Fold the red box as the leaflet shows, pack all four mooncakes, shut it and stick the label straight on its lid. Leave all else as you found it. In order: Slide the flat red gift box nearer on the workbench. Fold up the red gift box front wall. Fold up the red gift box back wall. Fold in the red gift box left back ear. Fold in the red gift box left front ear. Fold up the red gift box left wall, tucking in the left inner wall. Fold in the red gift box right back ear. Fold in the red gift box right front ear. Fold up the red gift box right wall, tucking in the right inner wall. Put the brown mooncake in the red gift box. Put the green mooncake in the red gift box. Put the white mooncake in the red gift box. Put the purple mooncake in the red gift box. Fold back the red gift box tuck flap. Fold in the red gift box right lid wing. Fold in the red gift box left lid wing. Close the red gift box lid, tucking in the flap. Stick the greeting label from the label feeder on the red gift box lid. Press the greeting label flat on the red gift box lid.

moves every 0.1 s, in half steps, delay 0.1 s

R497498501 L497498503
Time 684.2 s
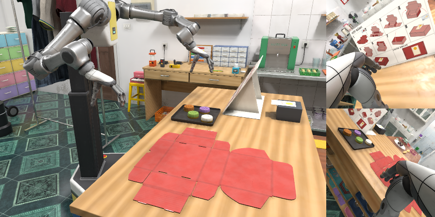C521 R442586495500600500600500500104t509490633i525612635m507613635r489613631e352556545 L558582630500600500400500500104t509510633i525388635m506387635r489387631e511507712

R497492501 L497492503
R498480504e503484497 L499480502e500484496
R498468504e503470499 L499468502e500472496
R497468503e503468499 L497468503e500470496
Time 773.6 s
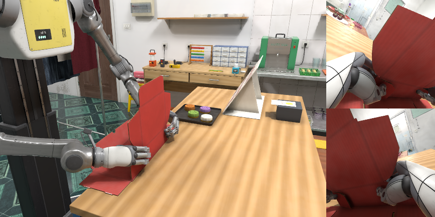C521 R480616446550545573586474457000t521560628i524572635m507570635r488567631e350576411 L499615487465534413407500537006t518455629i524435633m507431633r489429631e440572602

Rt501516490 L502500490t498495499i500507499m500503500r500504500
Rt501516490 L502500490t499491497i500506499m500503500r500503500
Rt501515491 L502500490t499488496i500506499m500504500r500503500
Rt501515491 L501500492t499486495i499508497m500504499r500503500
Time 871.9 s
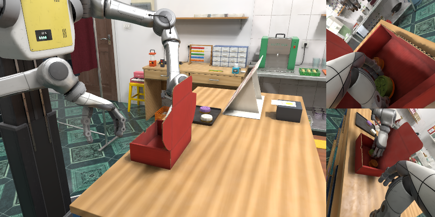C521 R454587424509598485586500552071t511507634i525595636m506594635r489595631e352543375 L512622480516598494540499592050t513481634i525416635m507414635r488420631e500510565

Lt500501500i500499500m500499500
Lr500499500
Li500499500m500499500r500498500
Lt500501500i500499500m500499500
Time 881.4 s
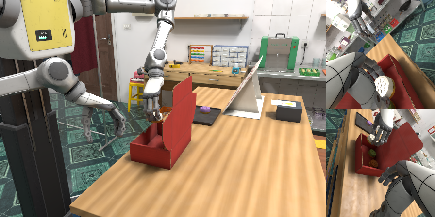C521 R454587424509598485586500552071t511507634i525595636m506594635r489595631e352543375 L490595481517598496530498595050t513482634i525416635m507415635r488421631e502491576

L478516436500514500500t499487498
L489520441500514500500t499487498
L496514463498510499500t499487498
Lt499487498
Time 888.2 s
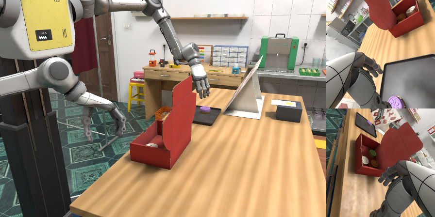C521 R454587424509598485586500552071t511507634i525595636m506594635r489595631e352543375 L549599567518598504479500598072t512493634i525405635m507405635r488405631e484488621

L530534526501488498500
L512516512
hold
hold
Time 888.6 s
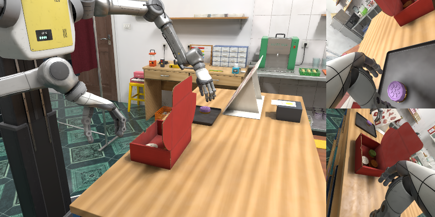C521 R454587424509598485586500552071t511507634i525595636m506594635r489595631e352543375 L556606573517598505472500596072t511493634i525405635m507405635r488405631e485494619

hold
hold
hold
L497498497
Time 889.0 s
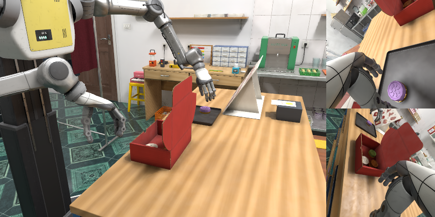C521 R454587424509598485586500552071t511507634i525595636m506594635r489595631e352543375 L555606573518598505472500596072t511493634i525405635m507405635r488405631e485494619

hold
hold
hold
L496526498
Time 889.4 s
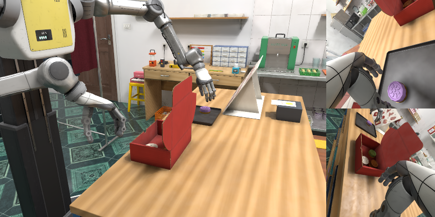C521 R454587424509598485586500552071t511507634i525595636m506594635r489595631e352543375 L555606573518598505472500596072t511493634i525405635m507405635r488405631e485494619

L496554498
L496564498
L498556499
L496544500
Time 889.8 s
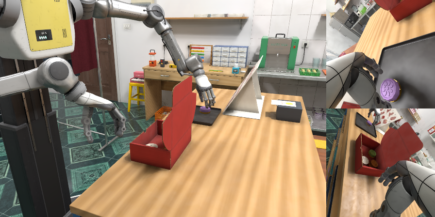C521 R454587424509598485586500552071t511507634i525595636m506594635r489595631e352543375 L555616573517598505472500596072t511493634i525405635m507405635r488405631e485502617

L496530500
hold
L498502499
L498498499
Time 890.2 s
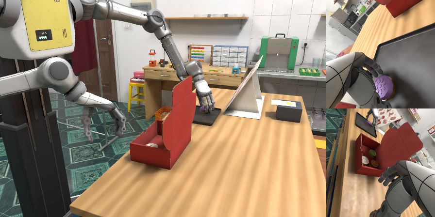C521 R454587424509598485586500552071t511507634i525595636m506594635r489595631e352543375 L555622573517598505472500596072t511493634i525405635m507405635r488405631e485509615

Lt500497500i500502500m500502500r500502500
Lt501494500i500505500m500505500r500505500
Lt501491500i500509500m500508500r500508500
Lt502490500i500510500m500510500r500510500
Lt501496500i500505500m500505500r500505500
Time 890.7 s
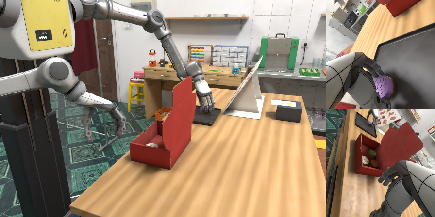C521 R454587424509598485586500552071t511507634i525595636m506594635r489595631e352543375 L555622573518598505472500596061t512487634i525410635m507410635r488410631e485509615

Lt500501500i501500500m500501500r500505500
Lt500495500i500502500
Lt501489499i500505499m500502499
Lt501485498i499508499m500504499
Lt500487498
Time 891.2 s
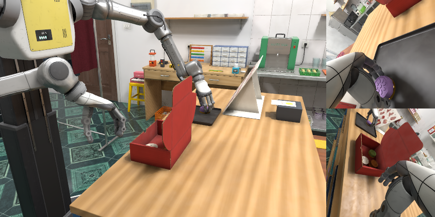C521 R454587424509598485586500552071t511507634i525595636m506594635r489595631e352543375 L555622573518598505472500596053t513483634i525415635m507413635r488418631e485509615

Lt501486498i499509499m500507499r500503500
Lt500487498i499510499
L496494498t500487498
L498484499t500487498
L498470499t500486498
L497450501t500486498
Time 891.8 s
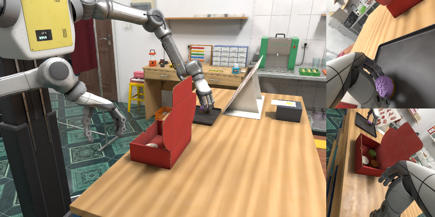C521 R454587424509598485586500552071t511507634i525595636m506594635r489595631e352543375 L556620573518598505472500596050t513482634i525417635m507415635r488421631e485508615

L493434497t500486498
L483416479500506500500t500486498
L468408460502514501500t500486498
L451422437501518503500t500486498
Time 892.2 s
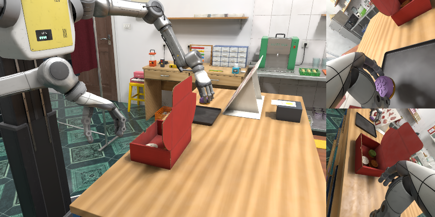C521 R454587424509598485586500552071t511507634i525595636m506594635r489595631e352543375 L553606570518598505474500597050t513482634i525417635m507415635r488421631e485497619

L441444421499518502500t500486498
L436462413499518502500t500486498
L435472410499518502500t500486498
L436482413499518502500t500486498i500508499
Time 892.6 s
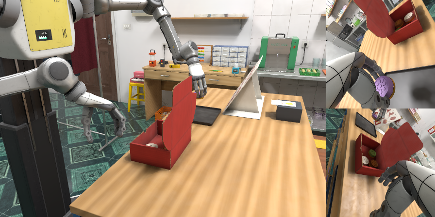C521 R454587424509598485586500552071t511507634i525595636m506594635r489595631e352543375 L542595553518598503487499599050t513482634i525417635m507415635r488421631e485485619

L437486415499518502500t500486498
L437490415500518500500t500486498
L439492416500518500500t499486498
L438496418499518502500t499486498
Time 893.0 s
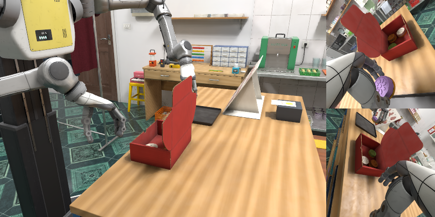C521 R454587424509598485586500552071t511507634i525595636m506594635r489595631e352543375 L529593535519598501500499600050t513482634i526417635m507415635r488421631e488483615

L441496421499516502500t499486498
L443500425500516500500t499486498
L443500425498518499500t499486498
L445502428497518501500t499486498
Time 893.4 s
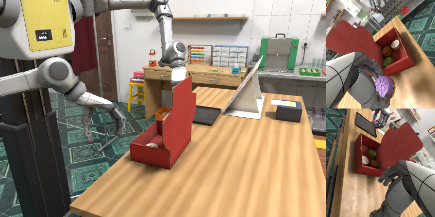C521 R454587424509598485586500552071t511507634i525595636m506594635r489595631e352543375 L517593519518598499512499599050t513482634i526417635m507415635r488421631e493483606

L446504428499518502500t499486498
L447506431500518500500t499486498
L448506434500518500500t499486498
L450506434500516500500t499486498
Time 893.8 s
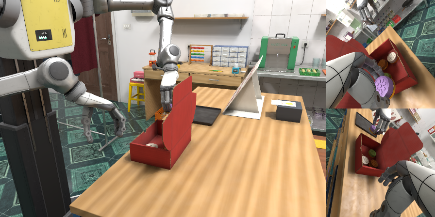C521 R454587424509598485586500552071t511507634i525595636m506594635r489595631e352543375 L506594503518598496525499597050t513482634i526417635m507415635r488421631e497486595

L454510436500516500500t499486498
L456516441500518500500t499486498
L461520450498516499500t499486498
L474514469497510501500t499486498
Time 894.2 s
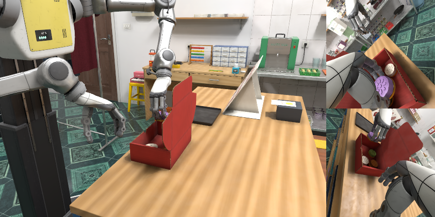C521 R454587424509598485586500552071t511507634i525595636m506594635r489595631e352543375 L496597490517598495537498593050t513482634i526417635m507415635r488421631e501489582

Lt499486498
Lt499486498
Lt499486498
Lt499486498
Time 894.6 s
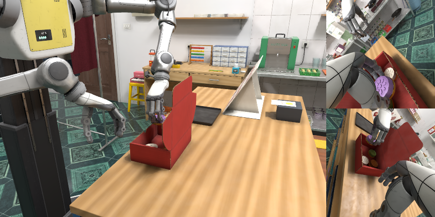C521 R454587424509598485586500552071t511507634i525595636m506594635r489595631e352543375 L494599487516598493540500592050t513482634i526417635m507415635r488421631e502491578

Lt499486498
L499498502501500498500t499486498
L500498504t499486498
Lt499486498
Lt499486498
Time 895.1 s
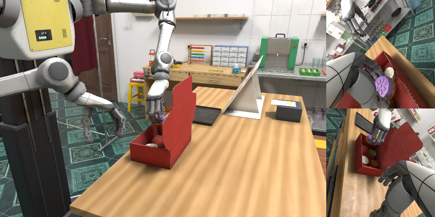C521 R454587424509598485586500552071t511507634i525595636m506594635r489595631e352543375 L494599487517598494540499592050t513482634i526417635m507415635r488421631e502491578

Lt499486498
Lt499486498
L500518500t499486498
L503550499t499486498
